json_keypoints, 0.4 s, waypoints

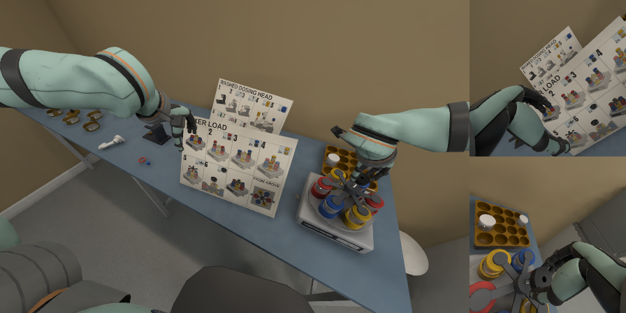R 452 -260 221, -1 0 -100, 38 -93 0, 30, tips 13 14 105, 18 58 105, 4 57 105. L 398 221 322, 0 0 -100, -100 0 0, 58, tips 12 -4 105, 18 -74 106, 3 -74 105. Base. Head 13 42. Camera 121 20 587, 66 17 -73, 23 -97 -2
{"right": {"points": [452.2, -260.0, 341.3, 442.2, -236.7, 221.3, 461.1, -283.4, 221.2], "thumb": [13.0, 14.5, 104.7], "index": [17.7, 57.7, 105.4], "middle": [3.6, 57.2, 105.5]}, "left": {"points": [398.2, 220.9, 442.5, 359.6, 220.5, 322.4, 437.2, 220.8, 322.6], "thumb": [12.2, -3.8, 104.7], "index": [18.1, -73.9, 105.7], "middle": [3.0, -74.1, 105.1]}, "base": [0.0, 0.0, 0.000], "head": [0.236, 0.728]}

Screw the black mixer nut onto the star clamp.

{"right": {"points": [454.5, -261.8, 339.6, 447.8, -245.3, 219.6, 461.2, -277.9, 219.6], "thumb": [13.0, 30.5, 101.7], "index": [17.7, 49.7, 103.4], "middle": [3.6, 51.2, 103.5]}, "left": {"points": [397.7, 221.3, 442.6, 359.1, 220.9, 322.5, 436.9, 221.2, 322.7], "thumb": [12.3, -3.2, 104.7], "index": [18.0, -74.1, 105.7], "middle": [3.0, -74.2, 105.1]}}
